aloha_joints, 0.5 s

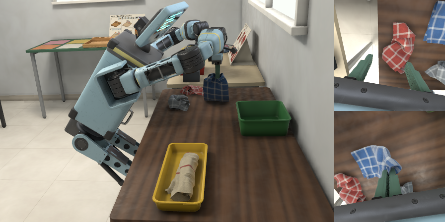R joints 144 9 -87 80 107 -99 79, 519 4 165, 0 0 -100, -11 -99 0, 3. L joints 150 60 -90 117 111 -103 48, 436 284 161, 1 0 -100, -19 -98 0, 70. Torso joints 274. Base. Camera 475 -1737 645, -12 93 -35, 99 11 -6
[2.612, 1.048, -1.568, 2.047, 1.932, -1.797, 0.845, 0.64, 2.506, 0.163, -1.513, 1.401, 1.865, -1.727, 1.382, 0.03, 0.274, 0.000, 0.000, 0.000]

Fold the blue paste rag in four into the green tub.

[2.607, 1.049, -1.571, 2.049, 1.928, -1.793, 0.845, 0.64, 2.625, 0.036, -1.469, 1.182, 1.897, -1.814, 1.436, 0.03, 0.276, 0.000, 0.000, 0.000]
